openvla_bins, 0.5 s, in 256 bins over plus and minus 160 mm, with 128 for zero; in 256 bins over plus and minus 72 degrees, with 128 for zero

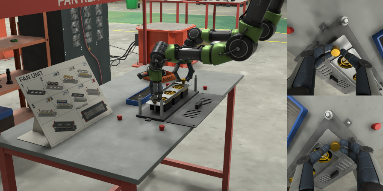R 213 -90 1991, 3 94 33, 94 -13 31, 26, tips 0 -23 145, 12 21 146, -12 20 146. L 52 11 1705, 2 95 32, -31 -30 90, 18, tips 0 20 146, 12 -15 146, -12 -15 146. Base. Camera 647, -1 -95 -32

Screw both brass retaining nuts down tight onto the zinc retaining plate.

129 128 128 126 37 97 67 128 128 129 128 128 129 128 129 129 129 128 128 130 222 160 0 128 120 123 128 136 124 128 136 124 128 128 128
